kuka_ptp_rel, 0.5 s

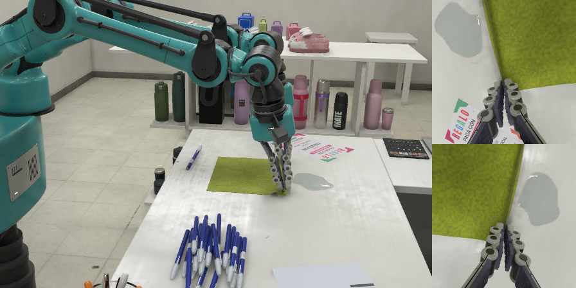R joints 6 62 105 8 79 -98, 811 -230 946, 21 12 -97, 98 0 21, 2. L joints -16 68 98 3 76 -75, 810 -64 945, 21 -12 -97, -98 0 -21, 2. Torso joints 166. Camera 801 -1243 1402, -12 93 -35, 99 13 1

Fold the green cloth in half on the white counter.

R: PTP_REL {A1 0.22, A2 -6.79, A3 -1.19, A4 -0.20, A5 2.14, A6 -0.15}
R: GRIP(5.4)
L: PTP_REL {A1 -0.40, A2 -7.53, A3 -0.17, A4 0.56, A5 2.03, A6 0.48}
L: GRIP(4.8)
